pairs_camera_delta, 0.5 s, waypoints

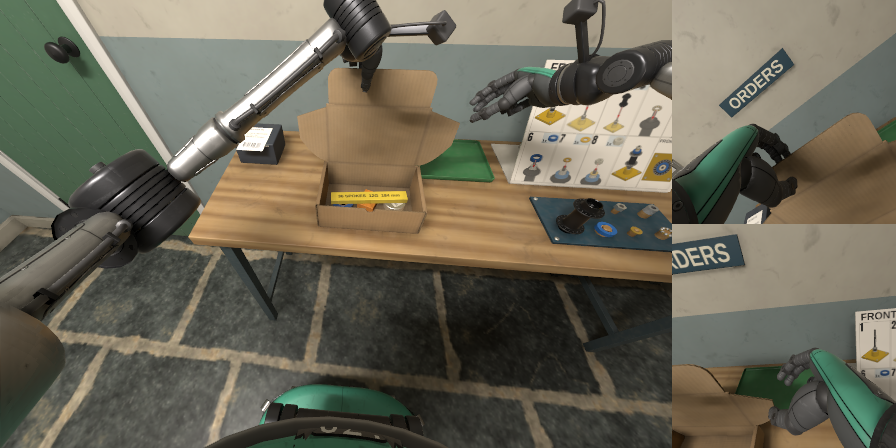R 293 -236 520, -61 26 75, 37 -74 56, 38, tips 15 20 125, 24 73 125, 7 73 126, -10 41 66, -21 39 60. L 59 -289 497, 6 23 97, -9 97 -22, 21, tips 15 -28 124, 23 -65 125, 6 -63 125, -10 -40 66, -21 -39 60. Base. Head 5 45. Camera 506, -1 -62 -79

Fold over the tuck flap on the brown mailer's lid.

R: position x=+0 y=+0 z=+0 grip=+1 thumb thumb_x=+0 thumb_y=+0 thumb_z=+0 index index_x=+0 index_y=+0 index_z=+0 middle middle_x=+0 middle_y=-1 middle_z=+0 little little_x=+0 little_y=+0 little_z=+0 | L: position x=+0 y=+4 z=+4 rotation rx=+1.6 ry=+0.0 rz=+0.0 grip=-15 thumb thumb_x=+0 thumb_y=-7 thumb_z=+0 index index_x=+0 index_y=+8 index_z=+0 middle middle_x=+0 middle_y=+10 middle_z=+0 ring ring_x=+0 ring_y=+0 ring_z=-1 little little_x=-1 little_y=+0 little_z=+0 | base forward=+0 left=+0 turn_left=+0.0 | head pan=+0.0 tilt=-0.1
